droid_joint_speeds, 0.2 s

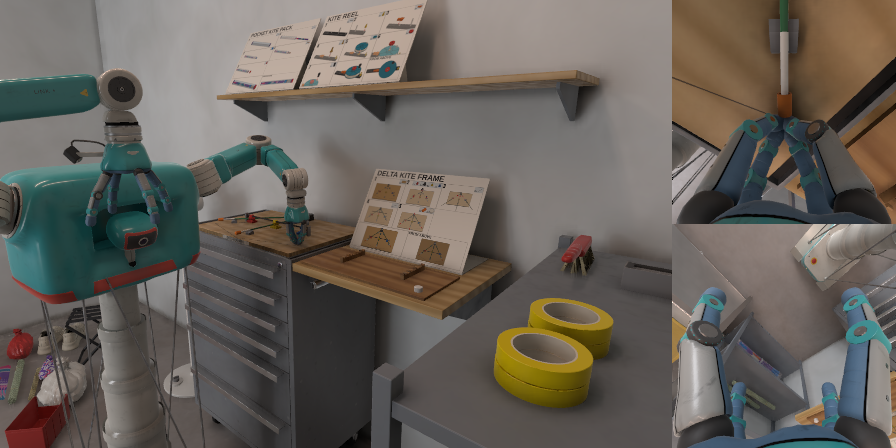R joints 116 56 -77 99 122 -98 -19, 394 -143 270, 0 0 -100, 0 100 0, 126, tips 0 -73 123, 72 0 123, 0 72 123, -72 0 123. L joints 102 124 -115 135 -91 81 107, 228 503 41, -8 12 -99, 19 98 10, 0, tips 0 6 124, 7 0 124, 0 -7 124, -7 0 125. Torso joints 482. Base. Camera 1139 -540 431, -57 79 -24, 81 58 0

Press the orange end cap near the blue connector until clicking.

[0.01, -0.01, 0.00, 0.00, 0.00, 0.00, 0.01, 0.00, 0.000, 0.000, 0.000, 0.000, 0.000, 0.000, 0.000, 0.000, 0.000, 0.000, 0.000, 0.000, -0.03, 0.09, 0.01, -0.03, -0.01, 0.01, -0.11, 1.00, 0.000, 0.006, 0.002, 0.000, 0.000, 0.000, 0.000, 0.000, 0.000, 0.000, 0.000, 0.000, 0.000, 0.000, 0.000, 0.00]
